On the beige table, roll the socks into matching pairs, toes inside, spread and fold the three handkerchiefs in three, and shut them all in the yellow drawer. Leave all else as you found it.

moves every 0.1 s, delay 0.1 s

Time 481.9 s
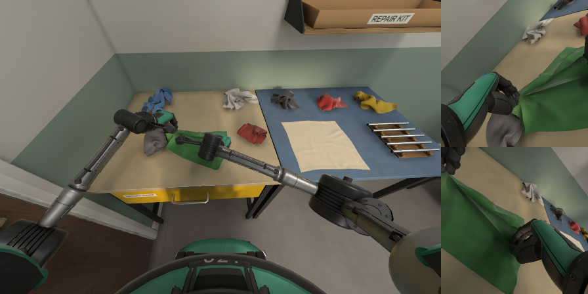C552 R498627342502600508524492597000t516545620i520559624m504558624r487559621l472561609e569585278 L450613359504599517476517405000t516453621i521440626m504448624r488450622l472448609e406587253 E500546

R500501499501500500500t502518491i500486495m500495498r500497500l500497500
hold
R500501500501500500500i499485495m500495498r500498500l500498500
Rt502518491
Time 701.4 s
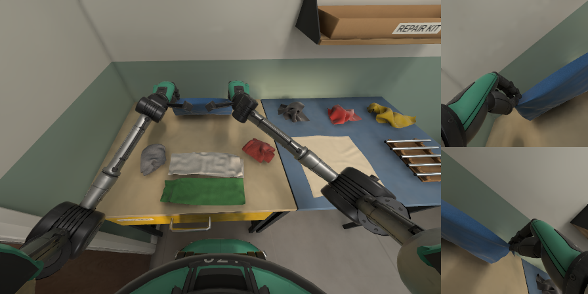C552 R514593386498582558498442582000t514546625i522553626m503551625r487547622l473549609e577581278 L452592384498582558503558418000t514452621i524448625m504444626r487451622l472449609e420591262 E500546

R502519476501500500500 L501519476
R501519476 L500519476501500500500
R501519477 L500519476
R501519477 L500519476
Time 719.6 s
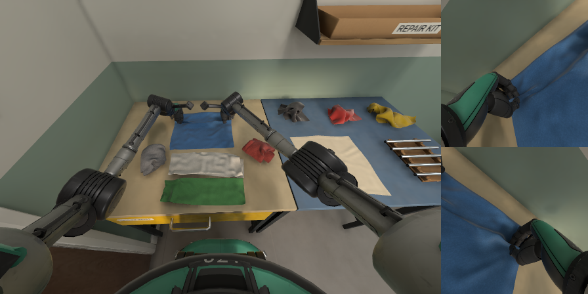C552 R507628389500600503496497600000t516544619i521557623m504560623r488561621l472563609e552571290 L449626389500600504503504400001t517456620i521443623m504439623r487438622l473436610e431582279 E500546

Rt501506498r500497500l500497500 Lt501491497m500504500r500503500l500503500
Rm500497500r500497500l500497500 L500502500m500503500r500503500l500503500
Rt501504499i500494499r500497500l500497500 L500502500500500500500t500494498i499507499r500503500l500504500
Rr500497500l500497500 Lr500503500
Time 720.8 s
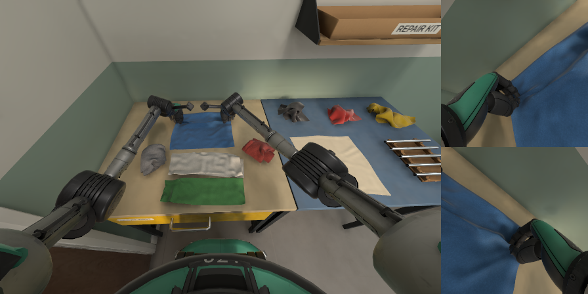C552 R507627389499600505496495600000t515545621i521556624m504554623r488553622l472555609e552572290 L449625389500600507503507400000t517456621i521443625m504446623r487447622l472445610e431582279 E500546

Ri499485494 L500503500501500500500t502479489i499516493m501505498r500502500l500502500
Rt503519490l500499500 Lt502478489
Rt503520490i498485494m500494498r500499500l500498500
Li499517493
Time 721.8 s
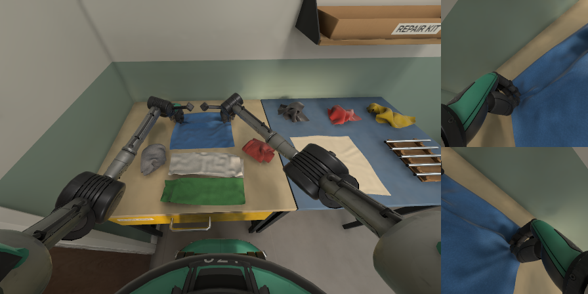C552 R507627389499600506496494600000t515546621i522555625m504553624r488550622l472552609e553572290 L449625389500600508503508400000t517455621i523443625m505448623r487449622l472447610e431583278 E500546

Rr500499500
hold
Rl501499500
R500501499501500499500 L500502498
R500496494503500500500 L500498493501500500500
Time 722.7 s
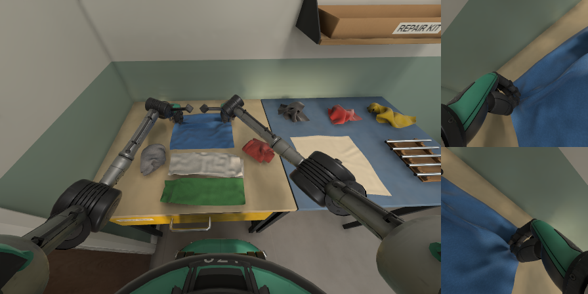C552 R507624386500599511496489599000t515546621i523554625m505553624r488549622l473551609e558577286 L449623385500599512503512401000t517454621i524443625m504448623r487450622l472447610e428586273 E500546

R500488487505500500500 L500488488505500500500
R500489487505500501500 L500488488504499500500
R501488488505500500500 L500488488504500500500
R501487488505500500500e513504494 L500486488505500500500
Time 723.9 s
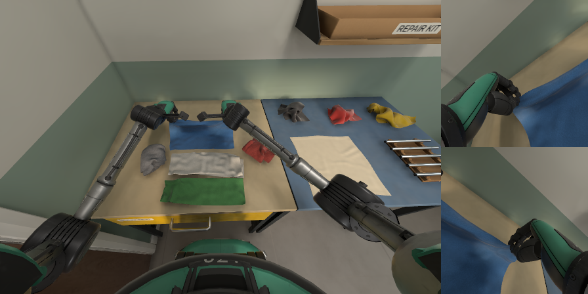C552 R508608372498595532497468595000t515546621i523554625m505553624r488549622l473551609e573585276 L450607371499594533503533406000t517454621i524443625m504448623r487450622l472448610e418593257 E500546

R500503483508500500500 L501503483508500500500
R501506482509500500500 L501507481509500500500
R501509482509500500500 L501508481509500500500
R500510482509500501500e510508482 L500509482509500501500
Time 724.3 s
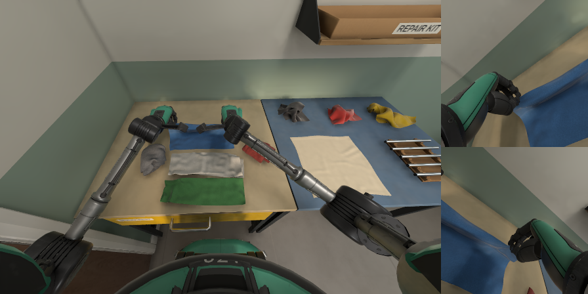C552 R508609366499591542497458591000t515546621i523554625m505553624r488549622l473551609e576589270 L450607365499591542503542410000t517454621i524443625m504448623r487450622l472448610e417596247 E500546

R500511483509500501500 L500510483509500501500
R501510484508500501500 L500511484508500500500
R501511485507500500500 L501511485507500500500
R500511487507500500500 L501512487507500500500e507505476
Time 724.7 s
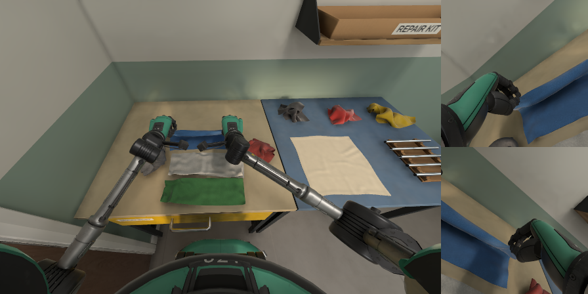C552 R508613359498585553497447585000t515546621i523554625m505553624r488549622l473551609e580592263 L450611358498585553503553415000t517454621i524443625m504448623r487450622l472448610e417598235 E500546

R500512487507500500500 L501512487507500500500e510505476
R500512488507500500500 L500513488508500500500e515505476
R501511490507500500500 L500511490507500500500e517505479
R500507494 L501508494e511503488
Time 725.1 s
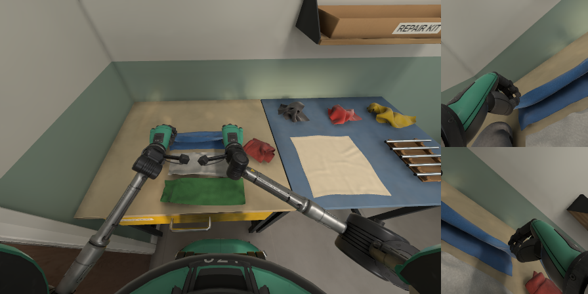C552 R508617354498579561497439579000t515546621i523554625m505553624r488549622l473551609e582594257 L450616354498579562503562421000t517454621i524443625m504448623r488450622l472448610e422600225 E500546

R500503498 Le505501496
hold
hold
hold
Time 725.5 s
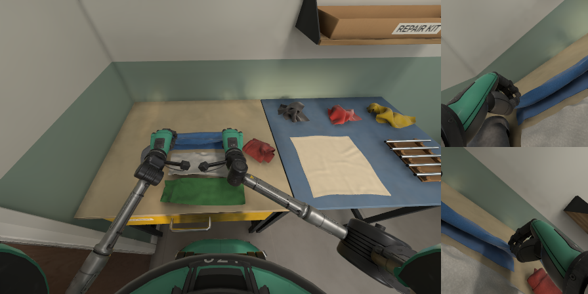C552 R508619353498577564497436577000t515546621i523554625m505553624r488549622l473551609e582595255 L450618352498577564503564424000t517454621i524443625m504448623r488450622l472448610e424601222 E500546

R500502497501500500500 L500501496501499501500
R500504494 L500504493
R501506491502500500500 L500506491502500500500
R501504491 L500505492
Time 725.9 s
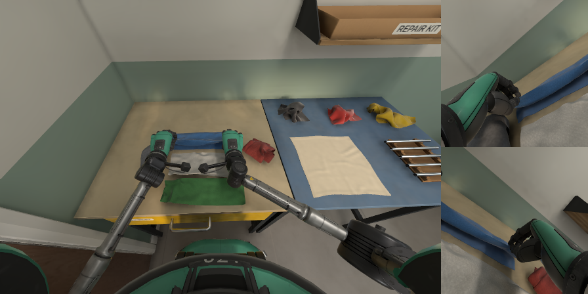C552 R508620352498576565497435576000t515546621i523554625m505553624r488549622l473551609e582595254 L450619351497576565503565424000t517454621i524443625m504448623r488450622l472448610e426601220 E500546

R500505491502500501500 L500505491502500500500
R500505493 L501504492
R500504495501500500500 L500504495
L500501498
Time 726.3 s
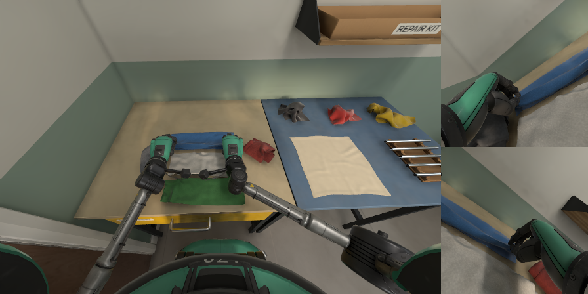C552 R508622348497575566498434575000t515546621i523553625m505553624r488549622l473551609e583596251 L450621348497574567503567426000t517454621i524443625m504448623r488450622l472448610e429601215 E500546

hold
hold
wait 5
Lt502480490i496517493
Rt503514494i497489496m500495498r500502500l499502500 Lt501486494i497513495m500502499r500498500l500498500
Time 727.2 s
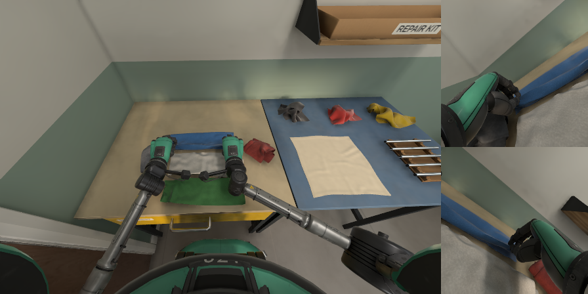C552 R509622348497574567497433574000t515546621i523553625m505553624r488549622l473551609e583596251 L450621347497574567503567426000t517454621i524443625m504448623r488450622l472448610e430601215 E500546

Rt501501500i498497499m499501500r500506500l499506500 Lt500499500i498506498m500498501r500495500l500495500
Rt500492503i499503500m499504501r500508500l501506500 Lt499509503i499501500m500495502r500493500l500494500
Rt501490503i500504500m500505501l500506500 Lt499511503i499500500m500495502r500494500l500495500
Rt502490503l500504500 Lt499511503m500495502l500496500
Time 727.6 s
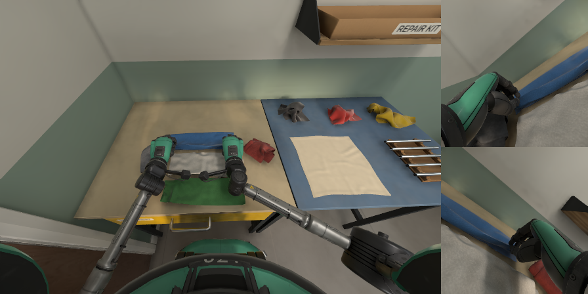C552 R508622348497574567497433574000t514542623i521555625m504556625r488556622l473556609e583596251 L450621347497574567503567426000t515458623i521444626m504445625r488444622l473443610e430601215 E500546

R501499499t501494501i500503500m500502500r500503500l500504500 Lt500506501i500498500m500497501r500497500l500496500
Rt500496500i500503500m500503500r500504500l500505500 L500499500t500504500i500497500m500497500r500497500l500496500
R500499498t500499499i500502500m500502500r500502500l500503500 Lt500501500m500499500r500498500l500498500
R500499498t500496499i500504500m500505500r500505500l500505500 Lt500504500i500495500m500496500r500495500l500496500
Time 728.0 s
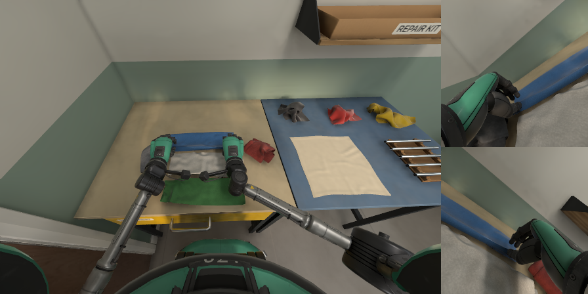C552 R509622348497574567497433574011t515534625i521559625m504559625r488560622l473562609e583596251 L450621347497574567503567426011t515466625i521441626m504441626r488440622l473438610e430601215 E500546

R500499497t500498500i500502500m500502500r500502500l500502500 L500499499t500501500i500498500m500498500r500498500l500498500
R500498497t500494500i500506500m500506500r500506500l500506500 L500498499t500506500i500494500m500494500r500494500l500494500
R500498497t500497500i500503500m500503500r500503500l500503500 L500498498t500501500i500499500m500499500r500499500l500499500
R500498496t500496500i500504500m500504500r500504500l500504500 L500497497t500504500i500496500m500496500r500496500l500496500
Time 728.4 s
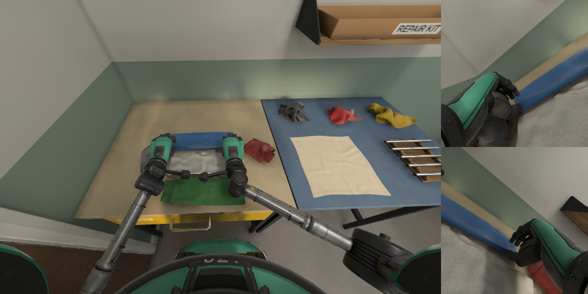C552 R509622346497574567497433574019t515529624i521564625m504564625r488565622l473567609e583596250 L450620347497574567503567426019t515470625i521436626m504436626r487436622l473434610e430601214 E500546

R501498495 L500497495t500501500i500499500m500499500r500499500l500499500
R500497493i500502500m500502500r500502500l500502500 L500497494t500503500i500497500m500497500r500497500l500497500
R500496492t500498500i500502500e504499499 L500497492t500501500m500499500r500499500
R500495492t500499500m500501500r500501500l500501500 L500495491t500502500i500498500m500498500r500498500l500498500
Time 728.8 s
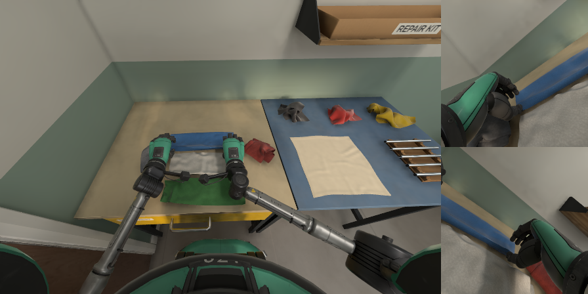C552 R509621344497574567497433574025t515527624i521567625m504567625r488567622l473569609e584596249 L450619345497574567503567426024t515472625i521434626m504434626r487433622l473431610e429601213 E500546

R501494493 L500494491
R501492494498501500500 L500492493499500500500e489496497
R502489495497501500500 L499490494497500500500
R503484496496500500500 L498484495496500500500
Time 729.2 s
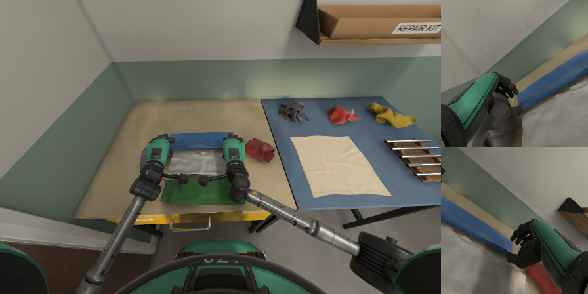C552 R509618341498575566498434575027t515526624i521568625m504568625r488568622l473570609e585596248 L450617341497575566503566425026t515474625i521433626m504432626r487432622l473430610e427600210 E500546

R505481496496499500500 L498480495496500500500
R506476496495500500500 L498476496496500500500
R507473497495500499500 L497474496495500500500
R508470497496500499500e508493508 L496471496495500500500
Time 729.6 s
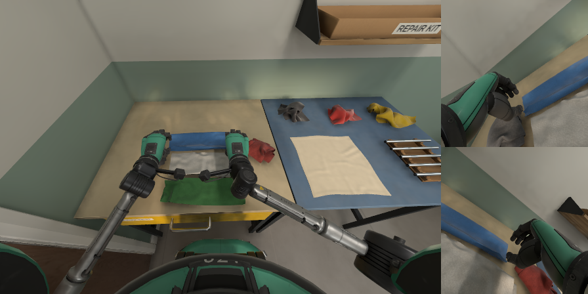C552 R511610339497579561498439579027t515526624i521568625m504568625r488568622l473570609e588595249 L450608339498579562503562421026t515474625i521432626m504432626r487432622l473430610e419597212 E500546

R508470498496500500500 L496470497496500500500
R505480498 L498480498
L499492499499500500500
R501499500
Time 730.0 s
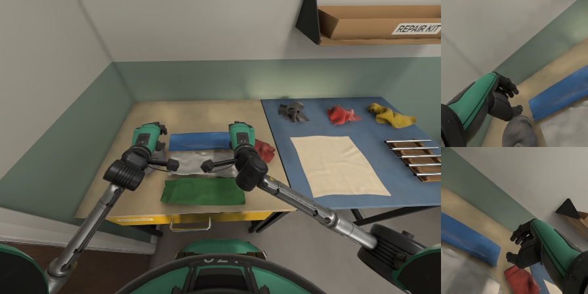C552 R514601338497582557497443582027t515526624i521568625m504568625r488568622l473570609e590592251 L449600338498582558502558418026t515474625i521432626m504432626r487432622l473430610e412595216 E500546

L500499500
E498500
E485501
E461502
E428504
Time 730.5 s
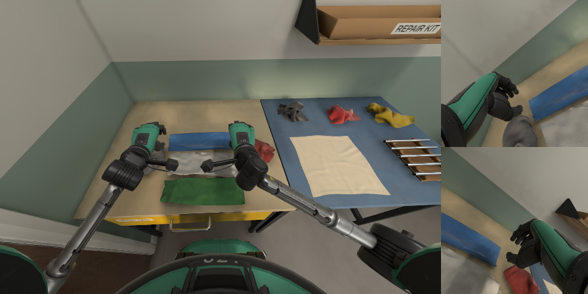C552 R513600339497582557497443582027t515526624i521568625m504568625r488568622l473570609e590592252 L448599337497582558504558418026t515474625i521432626m504432626r487432622l473430610e412595215 E499546

E395505
E367507
E348507
E338508
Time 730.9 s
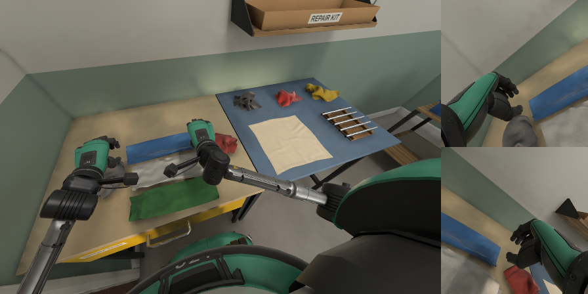C553 R474600336477582552468443576027t515526624i521568625m504568625r488568622l473570609e577592282 L413599312477582553532558425026t515474625i521432626m504432626r487432622l473430610e423595185 E479547

E339508
E349508
E370507
E399505
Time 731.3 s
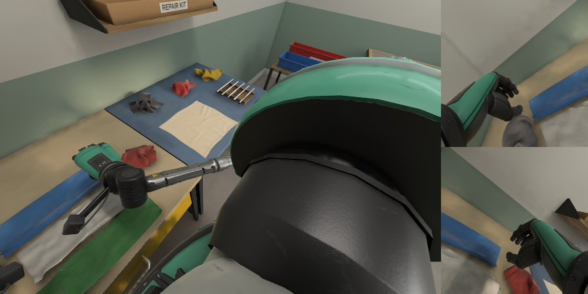C552 R415600297450582527429443540027t515526624i521568625m504568625r488568622l473570609e529592318 L382599241449582528571558460026t515474625i521432626m504432626r487432622l473430610e467595147 E441549

E435503
hold
hold
hold
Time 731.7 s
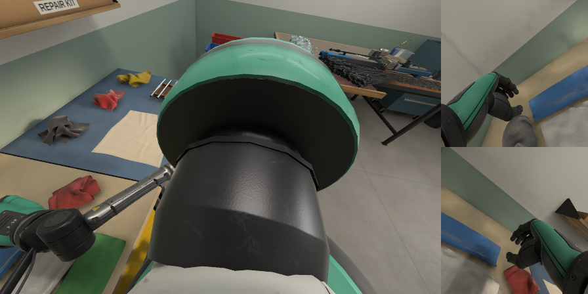C551 R397601263443582508419443513027t515526624i521568625m504568625r488568622l473570609e497593322 L385600199443582509581558487026t515474625i521432626m504432626r487432622l473430610e498595140 E421550

hold
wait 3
E509500
E531500
E562500
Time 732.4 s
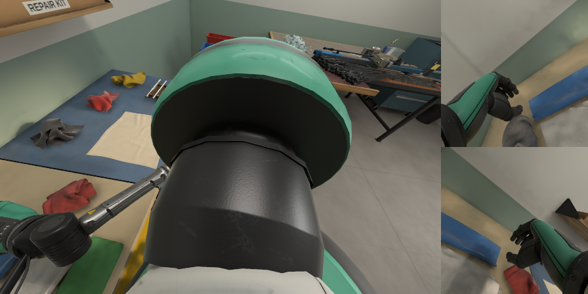C551 R397601262443582508419443512027t515526624i521568625m504568625r488568622l473570609e496593322 L386600198443582508581558488026t515474625i521432626m504432626r487432622l473430610e499595140 E420550

E595500
E625500
E647500
E660500
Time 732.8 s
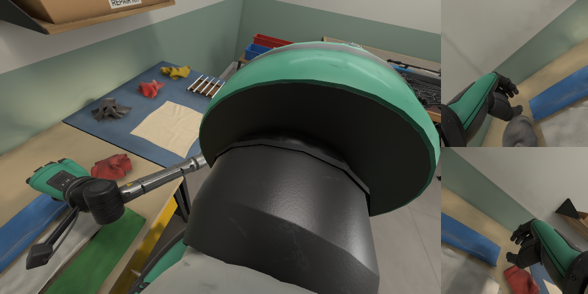C552 R412600293449582525427443537027t515526624i521568625m504568625r488568622l473570609e525592319 L381599236448582526573558463026t515474625i521432626m504432626r487432622l473430610e470594145 E439550

E663500
E655500
E637500
E610500
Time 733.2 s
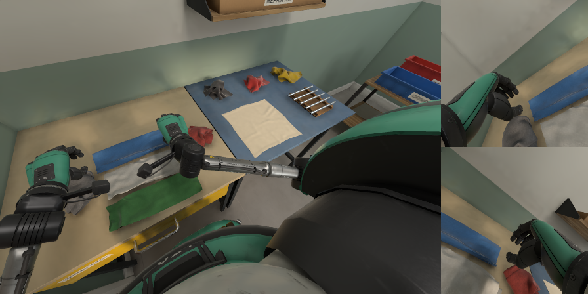C556 R469599335475582551465443574027t515526624i521568625m504568625r488568622l473570609e574591286 L410598309475582552535558426026t515474625i521432626m504432626r487432622l473430610e425594182 E476550

E577500
hold
hold
hold
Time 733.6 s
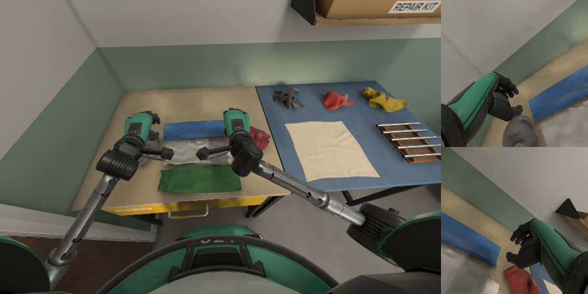C556 R511599340496582557496443582027t515526624i521568625m504568625r488568622l473570609e590591254 L446598338496582558504558418026t515474625i521432626m504432626r487432622l473430610e412594215 E499550

hold
hold
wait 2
B499500500
B492500500
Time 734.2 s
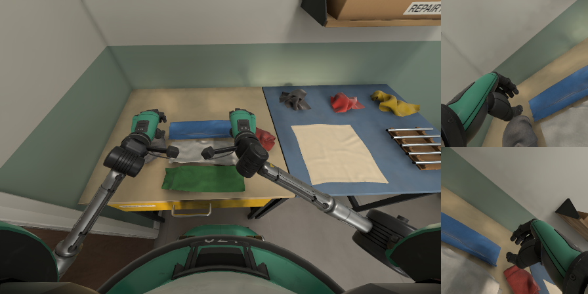C556 R514599340498582557498443582027t515526624i521568625m504568625r488568622l473570609e591591252 L449598339498582558503558418026t515474625i521432626m504432626r487432622l473430610e412594217 E500550

B482499501
B471498502
B462498502
B453498502
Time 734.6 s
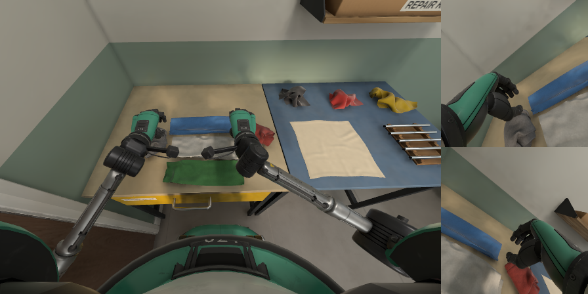C556 R514599339498582557498443582027t515526624i521568625m504568625r488568622l473570609e591591254 L449598339498582557503557418026t515474625i521432626m504432626r487432622l473430610e412593219 E500550

B445497502
B439496503
B433496503
B429496504
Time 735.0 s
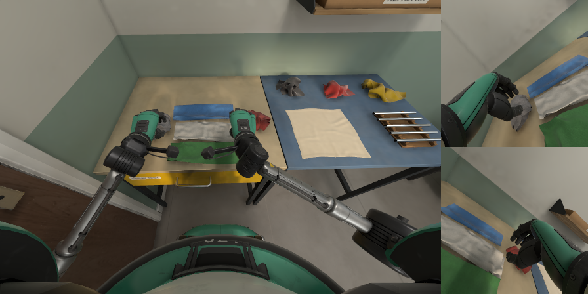C556 R514599340498582557498443582027t515526624i521568625m504568625r488568622l473570609e590591255 L449598339498582558503558418026t515474625i521432626m504432626r487432622l473430610e412593220 E500550

B427496504
B427496504
B428496503
B430496503
